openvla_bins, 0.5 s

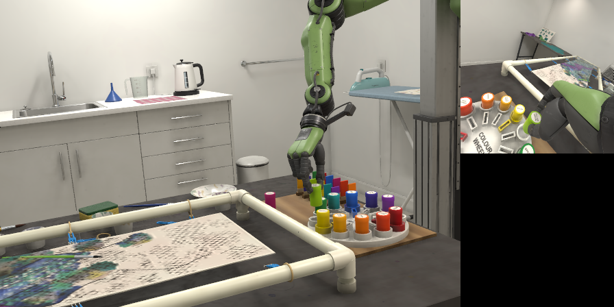R 194 75 1202, 18 98 4, -68 16 -71, 14, tips 16 26 124, 15 65 125, 7 45 63, -10 44 56. Base. Camera 450, -7 -98 -21

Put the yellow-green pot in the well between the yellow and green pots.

131 145 131 126 168 146 0 128 128 128 128 128 128 128 128 128 128 128 128 128 128 128
